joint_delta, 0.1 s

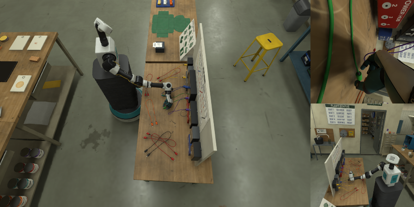R joints 42 10 41 -52 -86 36, 499 -488 15, -62 -46 -64, 60 -80 1, 19, tips 15 23 125, 15 71 125, 7 43 74, -10 40 66, -21 39 60. Torso joints 324. Base. Camera 372 -1252 1562, 1 47 -88, 99 -12 -5

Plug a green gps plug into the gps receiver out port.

R500500498500502503499t500499500i500500500m500500500r500500500l500500499 B500500500
